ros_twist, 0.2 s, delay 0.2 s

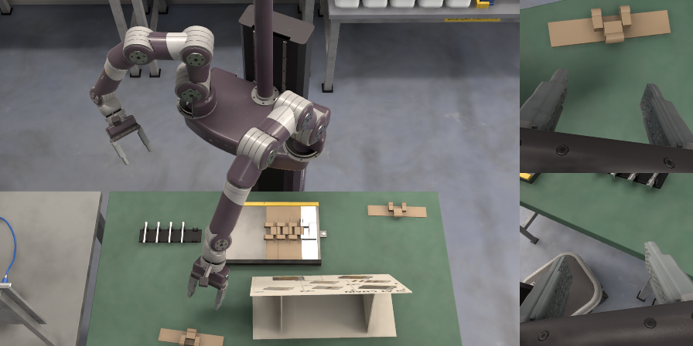R 269 -307 115, 37 67 -64, 88 -48 0, 77. L 596 118 92, 52 0 -85, 0 -100 0, 77. Base. Camera 1042 544 1775, -46 -24 -86, -43 90 -2

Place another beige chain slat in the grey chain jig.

right_twist: {linear: {x: 0.000, y: 0.000, z: 0.000}, angular: {x: 0.00, y: 0.00, z: 0.00}}
right_gripper: {position: 0.077}
left_twist: {linear: {x: 0.208, y: -0.005, z: -0.025}, angular: {x: 0.09, y: -0.30, z: 0.57}}
left_gripper: {position: 0.077}
cmd_vel: {linear: {x: 0.000, y: 0.000}, angular: {z: 0.00}}
